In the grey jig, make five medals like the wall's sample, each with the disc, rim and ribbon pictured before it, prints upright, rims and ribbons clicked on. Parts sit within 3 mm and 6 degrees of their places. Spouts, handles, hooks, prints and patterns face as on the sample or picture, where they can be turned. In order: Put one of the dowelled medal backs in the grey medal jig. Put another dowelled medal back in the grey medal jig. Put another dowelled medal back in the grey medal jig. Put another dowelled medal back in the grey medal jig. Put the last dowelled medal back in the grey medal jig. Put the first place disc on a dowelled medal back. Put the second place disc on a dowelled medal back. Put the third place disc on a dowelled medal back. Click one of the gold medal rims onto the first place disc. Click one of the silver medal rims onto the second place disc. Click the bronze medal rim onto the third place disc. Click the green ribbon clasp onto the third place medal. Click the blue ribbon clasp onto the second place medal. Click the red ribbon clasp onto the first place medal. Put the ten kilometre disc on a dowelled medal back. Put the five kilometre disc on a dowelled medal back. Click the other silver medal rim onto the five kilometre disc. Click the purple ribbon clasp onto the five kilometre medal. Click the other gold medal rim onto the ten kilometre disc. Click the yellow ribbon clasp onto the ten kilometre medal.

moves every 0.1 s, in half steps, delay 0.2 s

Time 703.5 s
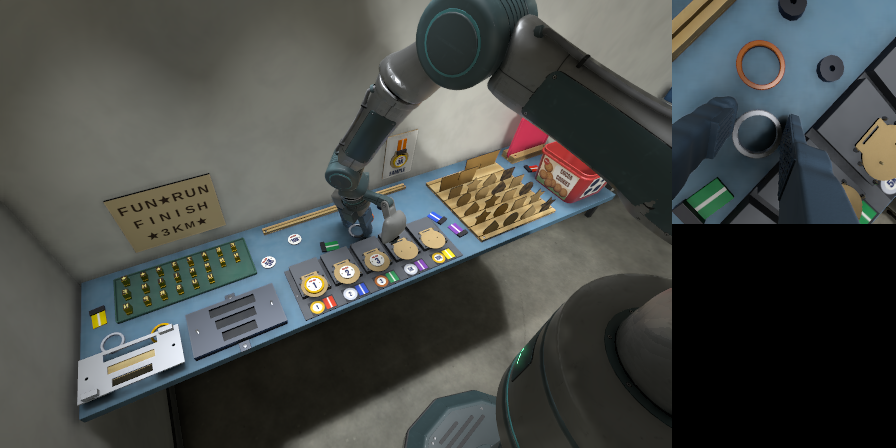C547 R520680409524596517580490441044e541538361

R486464433499518498500
R479480400497526500500
R472492378497530500500
R469498378500532500500
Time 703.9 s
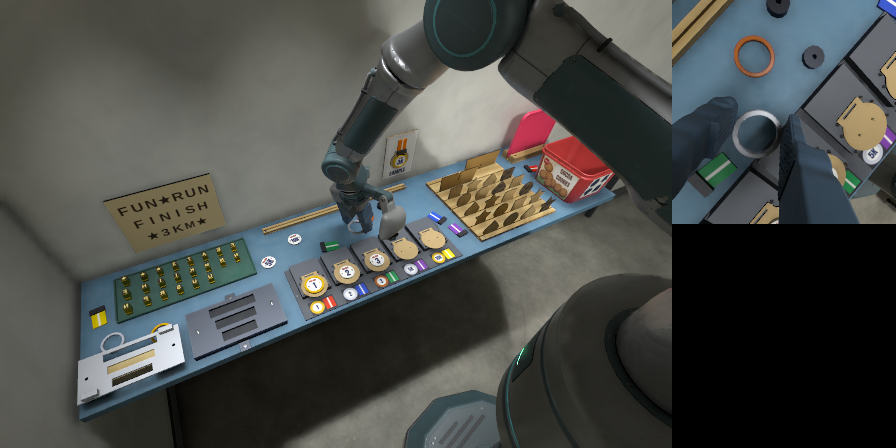C547 R518673403525596515576490436044e540532357

R472508388500530500500
R475514408500524500500
R483516442498514501500
R493514470498508501500
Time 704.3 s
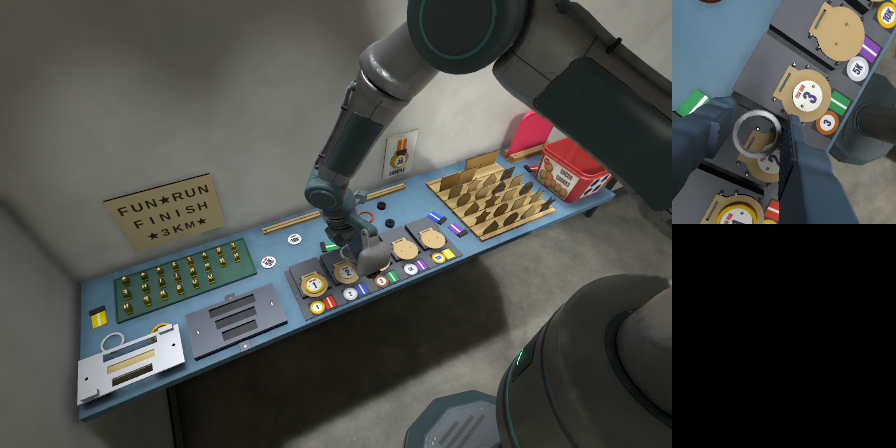C547 R513673379528595510561490421044e533529345

R500508490
hold
hold
hold
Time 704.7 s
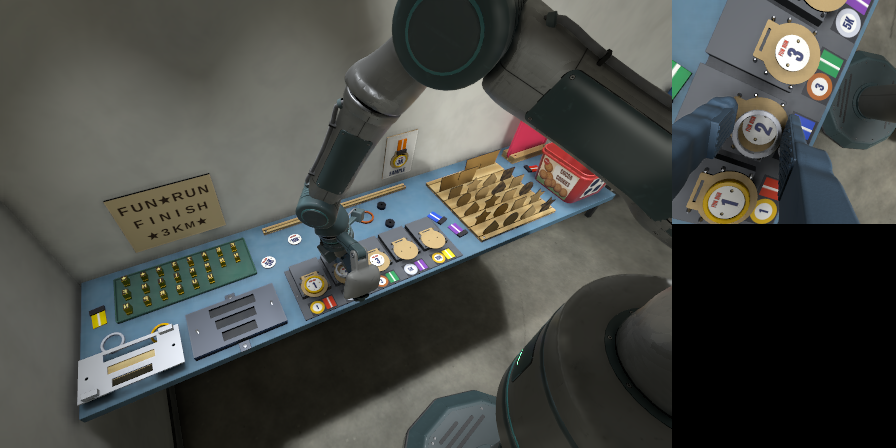C547 R510676371529596507555490417044e530531342

R507504502
R510508503
R510512503
R506510501
R503512500
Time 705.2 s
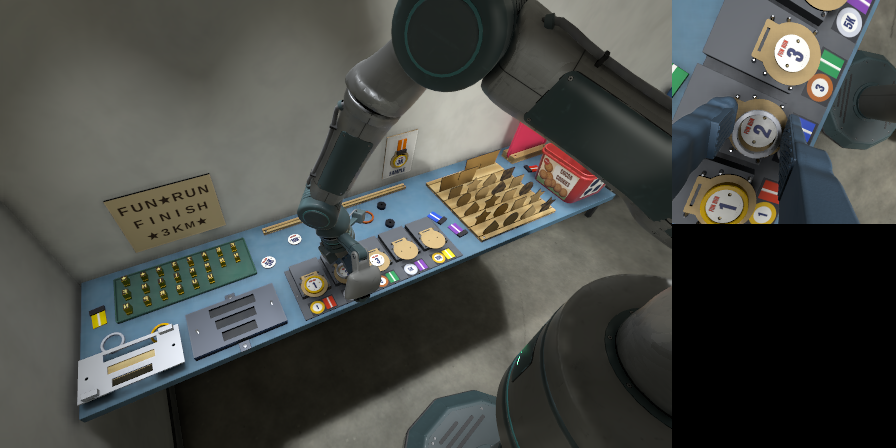C547 R511677371528596507555490417044e530531343

R502510499
R502506499
R502502499
hold
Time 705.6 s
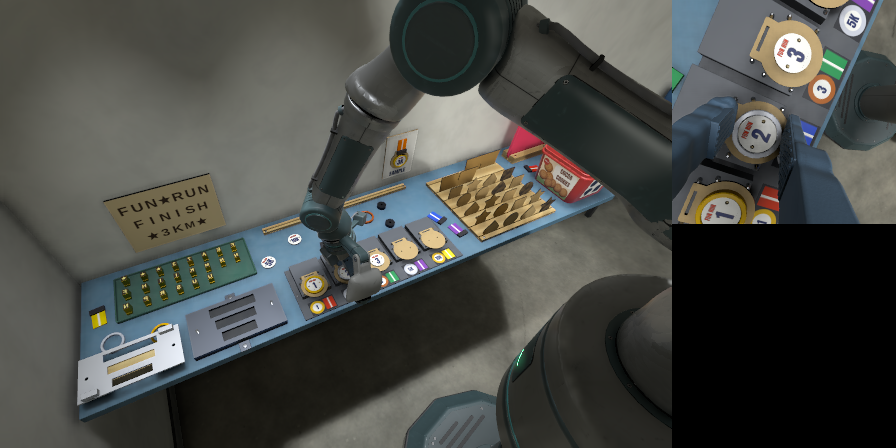C547 R511679371528596507555490417044e529533343

hold
R502498499
hold
hold
hold
R502498499500500500510
R503498500500500500509
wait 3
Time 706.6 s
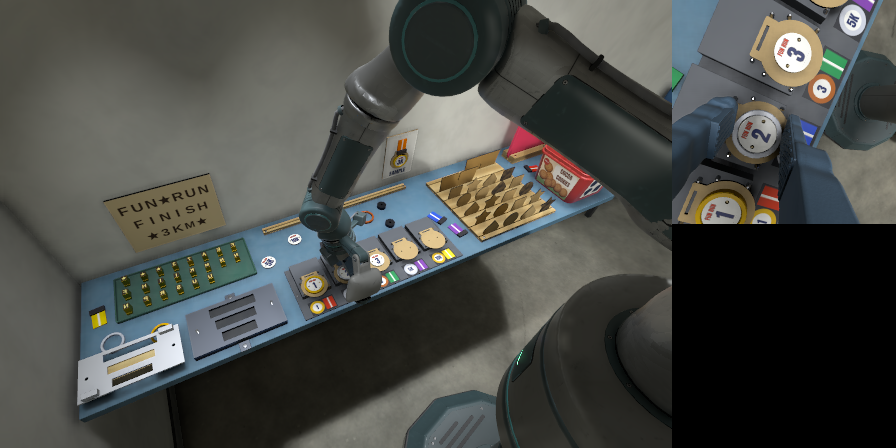C547 R511679371528596507555490417044e529533343

R502498499
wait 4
R502496499
R505492496
R507484502500498500500
R512478519500492500500
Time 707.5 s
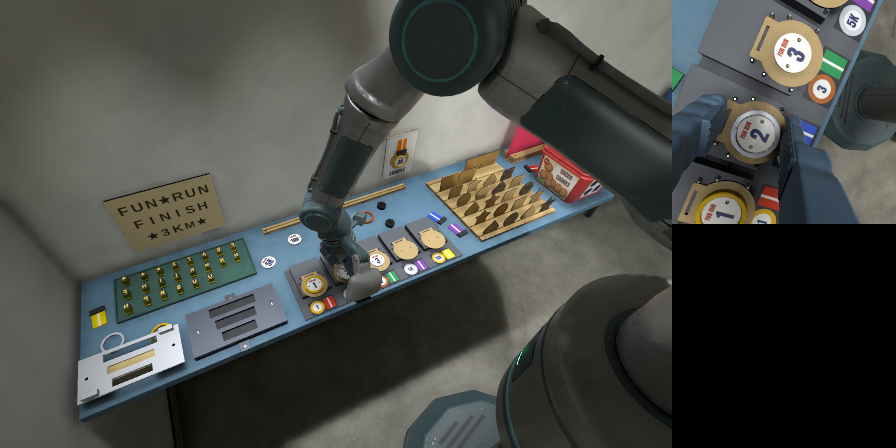C547 R511679371528596507555490417053e529533343

R520474545498482501500
R531480580497470502500
R540488611495462504500
R543494628497456502500
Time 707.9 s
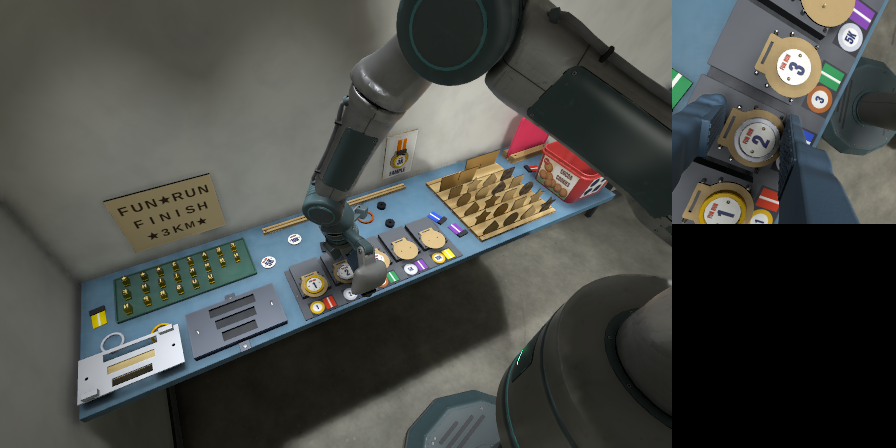C547 R513676375528596509560490420053e532530344

R541498632501452502500
R538500635503450500500
R535504632504452499500
R530510621507456500500
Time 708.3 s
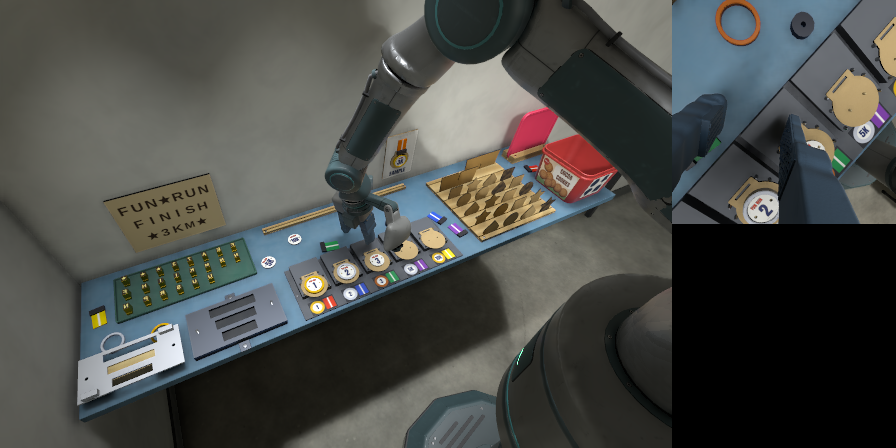C547 R520675399523596513580489442053e541530356

R522518594507466500500
R511520557506480498500
R504516525504490499500
hold
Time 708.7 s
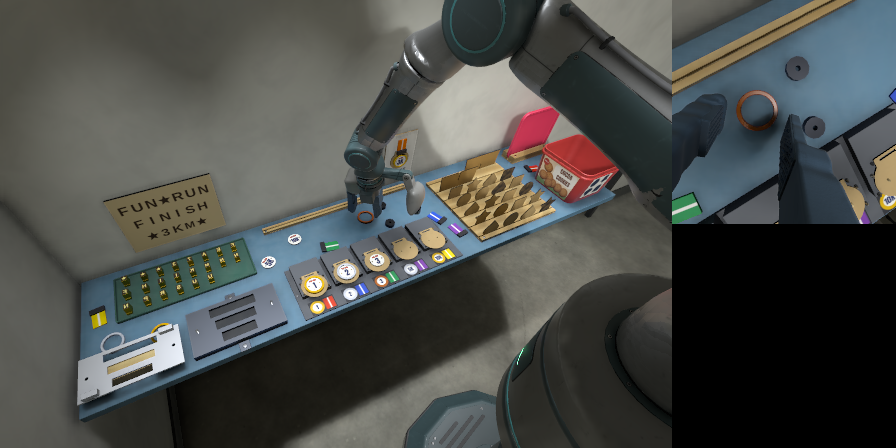C547 R527678425517596522595490470053e550538368

hold
hold
hold
hold
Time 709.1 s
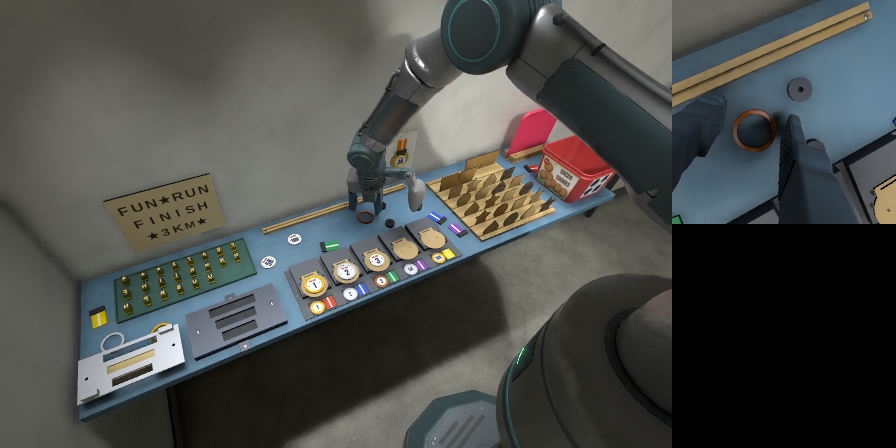C547 R527679427517596524595490472053e550539368

hold
R500498497
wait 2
R499510496
R500520493
R500526493
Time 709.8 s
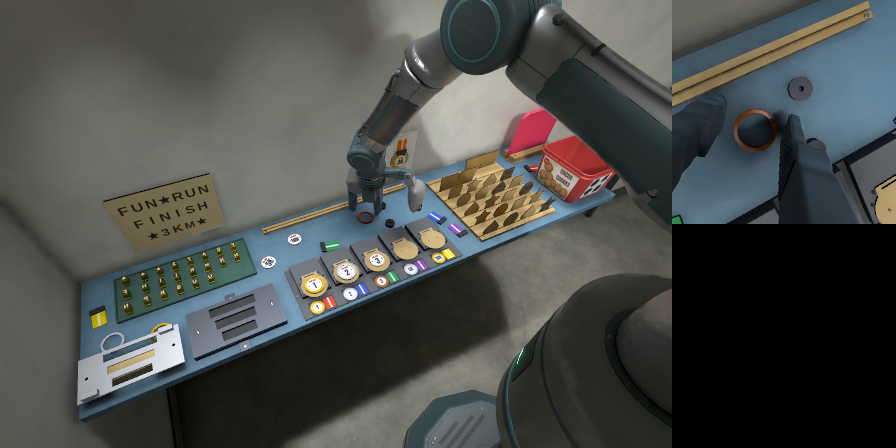C547 R527679427517596524595490472053e549539368

R500518497
R502510499
R500500500
hold
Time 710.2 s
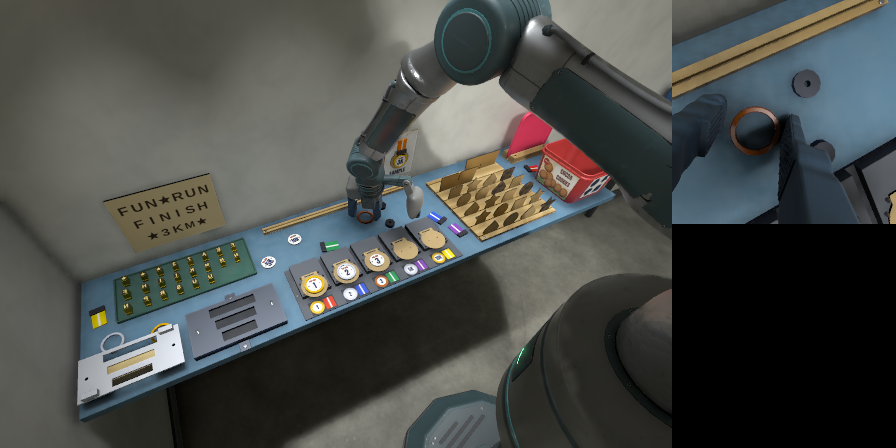C547 R527684426517596524595490472053e548543369

hold
R502500499500500500485
hold
hold
hold
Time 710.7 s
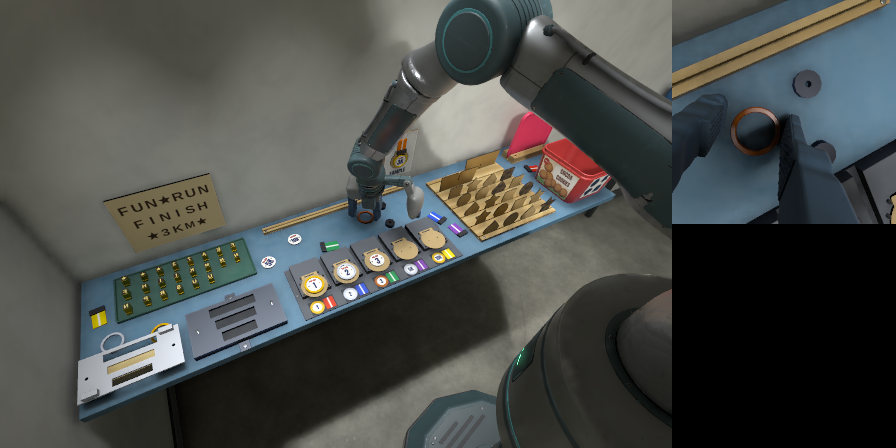C547 R526684426516596524596491472053e549543369

hold
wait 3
R502490499
R504480495500502497500
R503468480500510500500
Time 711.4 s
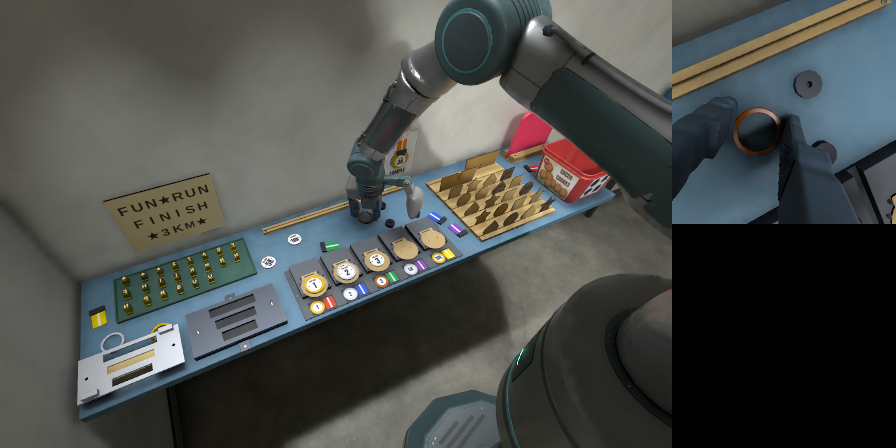C547 R526684426516596524596491472044e549543369

R505462454498520501500
R504454414497536502500
R505454378496552501500
R507466358496560501500
